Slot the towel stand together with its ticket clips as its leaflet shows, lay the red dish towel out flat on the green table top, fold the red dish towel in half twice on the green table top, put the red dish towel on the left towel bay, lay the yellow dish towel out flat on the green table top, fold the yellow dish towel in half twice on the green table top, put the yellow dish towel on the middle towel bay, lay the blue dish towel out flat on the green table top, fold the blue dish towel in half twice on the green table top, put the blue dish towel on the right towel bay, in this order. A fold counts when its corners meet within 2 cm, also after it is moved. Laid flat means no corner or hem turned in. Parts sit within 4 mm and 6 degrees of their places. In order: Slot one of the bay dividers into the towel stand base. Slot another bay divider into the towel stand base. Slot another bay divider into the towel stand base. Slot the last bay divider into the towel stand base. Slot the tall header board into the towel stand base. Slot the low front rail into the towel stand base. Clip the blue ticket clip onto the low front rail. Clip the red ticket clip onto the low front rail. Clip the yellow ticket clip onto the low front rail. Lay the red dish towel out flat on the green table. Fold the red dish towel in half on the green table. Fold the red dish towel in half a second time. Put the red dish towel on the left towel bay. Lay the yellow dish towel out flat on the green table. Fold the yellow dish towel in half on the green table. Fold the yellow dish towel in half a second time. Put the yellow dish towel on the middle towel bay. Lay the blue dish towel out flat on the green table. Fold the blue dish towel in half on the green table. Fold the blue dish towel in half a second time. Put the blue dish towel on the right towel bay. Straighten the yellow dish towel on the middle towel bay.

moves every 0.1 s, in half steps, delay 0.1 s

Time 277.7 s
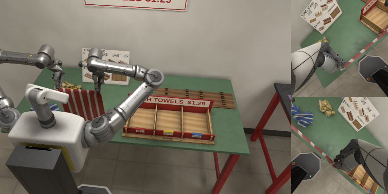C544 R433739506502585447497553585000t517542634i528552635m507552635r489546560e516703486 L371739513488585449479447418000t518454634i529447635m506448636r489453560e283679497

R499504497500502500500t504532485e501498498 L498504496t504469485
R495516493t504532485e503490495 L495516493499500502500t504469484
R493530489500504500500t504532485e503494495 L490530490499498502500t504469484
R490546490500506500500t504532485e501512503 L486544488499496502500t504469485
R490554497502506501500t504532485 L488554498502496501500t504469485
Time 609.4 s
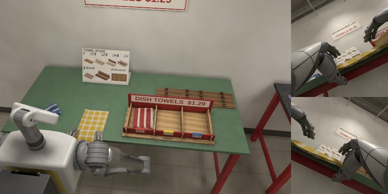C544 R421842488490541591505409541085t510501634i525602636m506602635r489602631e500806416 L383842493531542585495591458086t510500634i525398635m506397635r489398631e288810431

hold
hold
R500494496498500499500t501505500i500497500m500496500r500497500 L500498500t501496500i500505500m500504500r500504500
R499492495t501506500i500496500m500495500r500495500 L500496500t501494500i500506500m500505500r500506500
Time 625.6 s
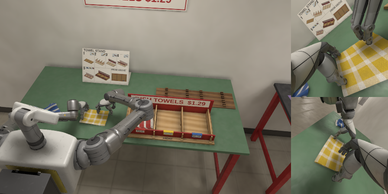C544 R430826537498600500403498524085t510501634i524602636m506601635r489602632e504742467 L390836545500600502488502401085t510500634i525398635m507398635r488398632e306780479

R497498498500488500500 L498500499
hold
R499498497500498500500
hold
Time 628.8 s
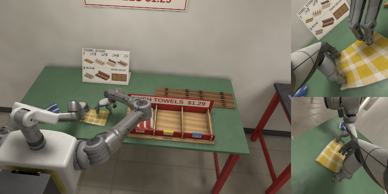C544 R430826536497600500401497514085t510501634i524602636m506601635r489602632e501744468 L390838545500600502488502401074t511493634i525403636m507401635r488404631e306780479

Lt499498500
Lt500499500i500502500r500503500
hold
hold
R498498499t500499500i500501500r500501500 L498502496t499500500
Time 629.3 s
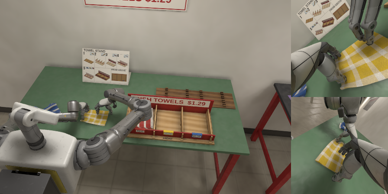C544 R430826537497600500401497514085t510501634i524602636m506601635r489602632e501744468 L390838545501600502488502401072t511493634i525404636m507404635r488409631e306780479

Ri501500500m500501500 L498496496t499502500i500499500m500500501r500499500
R496500500 L497486498t499506500i500495500m500495501r500492500
R491500499501500498500 L493474496t499509499i500491499m500492500r500487500
R482500499 L484464488501500498500t499508500m500492500r500487500
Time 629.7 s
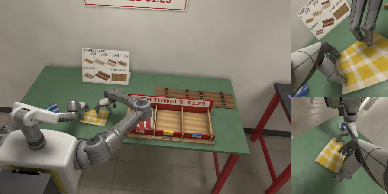C544 R429826537497600500401497514086t510500634i525602636m506602635r489603632e501744469 L390837545500600502488502401078t511496634i525401636m507401636r488404632e306780479

R472502500 L471460481502500497500i500495500
R461508500 L452462470505500496500t500503500
R455512502 L440464456506500494500e425490473
R457516503 L431472444509500492500e414494460
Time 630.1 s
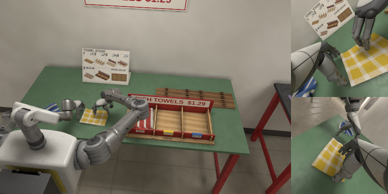C544 R423828537498600500401498514086t510500634i525602636m506602635r489603632e498745471 L382829540503600505488505401092t510503634i525394636m507395636r488394632e298778477

R462518501 L429480439509500492500
R468518500 L433488436511500493500
R477516500i499500500 L441492441511502493500
R486514501e476508509 L459496456507502495500
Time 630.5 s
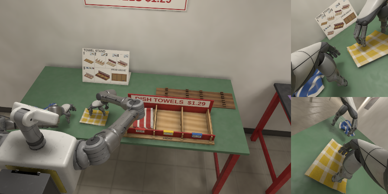C544 R415832538498600500401498514086t510500634i525602636m506602635r489603632e492748473 L368825528509599513489514402092t510504634i525395636m507395636r488394632e279777466

R491508499e481506510 L475498472504500498500
R496504500 L489500487
hold
L501498498
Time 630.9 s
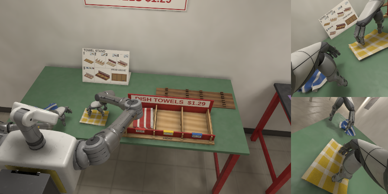C544 R413834539498600500401498514087t510500634i524602636m506602635r489603632e489749474 L364825523511598516489517402092t510504634i525395636m507395636r488394632e271778459

hold
hold
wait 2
R504498498
hold
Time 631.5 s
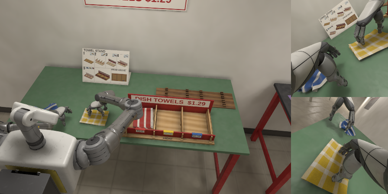C544 R413834539498600500401498514087t510500634i524602636m506602635r489603632e489749474 L363825523511598516489517402092t510504634i525395636m507395636r488394632e271778459

hold
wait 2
R499502497
R499506497
R500508496
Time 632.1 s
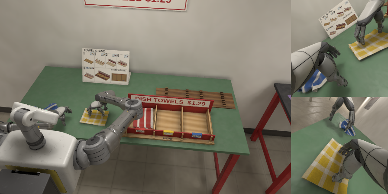C544 R413834539498600500401498514087t510500634i524602636m506602635r489603632e489749474 L364825523511598516489517402092t510504634i525395636m507395636r488394632e271778459

R500508496
R500508496
R499506497
R501502498
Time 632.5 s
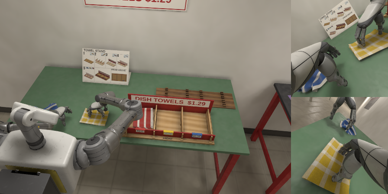C544 R413836538498600500401498514087t510500634i524602636m506602635r489603632e488751474 L364825523511598516489517402092t510504634i525395636m507395636r488394632e271778459

hold
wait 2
R499500497
hold
R501502498
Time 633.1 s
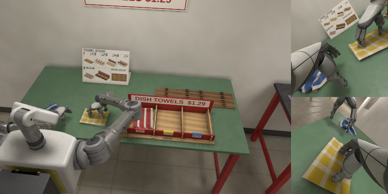C544 R413837538498600500401498514087t510500634i524602636m506602635r489603632e488751474 L364825523511598516489517402092t510504634i525395636m507395636r488394632e271778459

R501502498
R500504496
hold
R499502497
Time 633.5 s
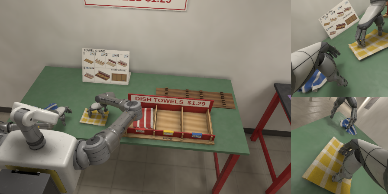C544 R413838538498600500401498514087t510500634i524602636m506602635r489603632e488752474 L364825523511598516489517402092t510504634i525395636m507395636r488394632e271778459

R501502498
R502502497
R502502497t500503500m500499500r500498500
Rt500507501i500497500m500497500r500495500
Rt500511501i500495500m500496500
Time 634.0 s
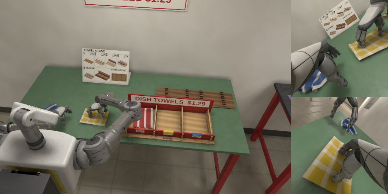C544 R413839538498600500401498514087t510500634i524602636m506602635r489602632e488752474 L363825523511598516489517402092t510504634i525395636m507395636r488394632e271778459

Rt500510501r500496500
Rt500507500i500498500r500497500
Rt500503500r500497500
Rt500502500i500501500m500499500
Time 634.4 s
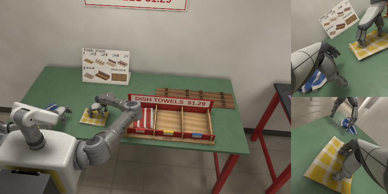C544 R413839538499600500401499514078t511504634i524597636m506599635r489596632e488752474 L364825523511598516489517402092t510504634i525395636m507395636r488394632e271778459

Rt500501500r500498500
R500502496499502502500t500501500
R501502494499506502500
R503502490499512502500t500501500i500501500
R503502486501518503500t500500499
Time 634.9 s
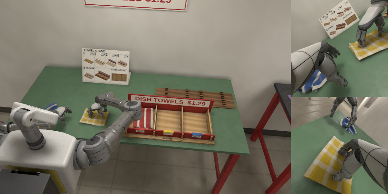C544 R413839538499600500401499515079t511503634i524598636m506598635r489594632e488752474 L363825523511598516489517402092t510504634i525395636m507395636r488394632e271778459

R505502482502522501500
R507502479499524502500r500499500
R507502479499526502500t500501500i500499499m500499500r500498500
R506502478501528503500i500499500m500498500
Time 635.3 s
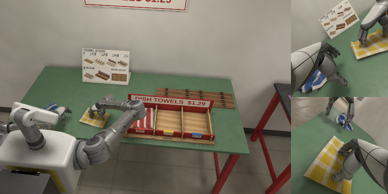C544 R415839535499600500405499532079t511503633i524599636m506598635r489594632e492748473 L363825523511598516489517402092t510504634i525395636m507395636r488394632e271778459

R504502477501528503500
R502504476499528502500t500502501i500499500m500498500r500498500
R501504478500528500500
R501504478502528501500
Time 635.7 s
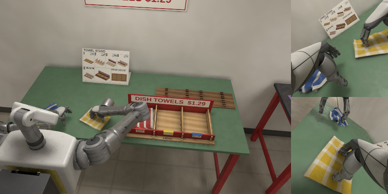C544 R415839531499600500414499550078t511504634i524598636m506597635r489592632e498749469 L364825523511598516489517402092t510504634i525395636m507395636r488394632e271778459

R500506477501528503500
R500506477501528503500
R499506478501528503500
R499506478500528500500
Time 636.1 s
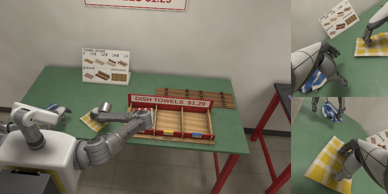C544 R415839528499600501425499567077t511504634i524597635m506597635r489591632e503760463 L364825523511598516489517402092t510504634i525395636m507395636r488394632e271778459

R497506477500528500500
R496504479501528503500
R494504478501528503500
R494506478502528501500
